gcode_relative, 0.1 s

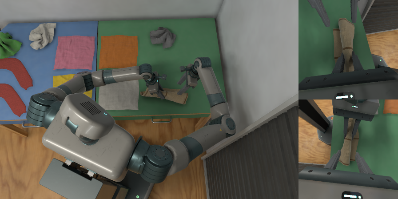R 583 -180 931, -26 26 -93, 91 38 -16, 60. L 529 -98 853, 1 -44 -90, -91 -38 18, 27. Base. Camera -28 -256 2357, 31 14 -94, 42 -91 1

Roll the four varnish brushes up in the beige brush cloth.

T1 G91 G1 X-3.2 Y-1.6 Z-0.4 A0.6 B-2.0 C0.0 S60.4
T2 G91 G1 X-0.3 Y-0.2 Z0.1 A-1.0 B2.6 C-0.2 S22.6
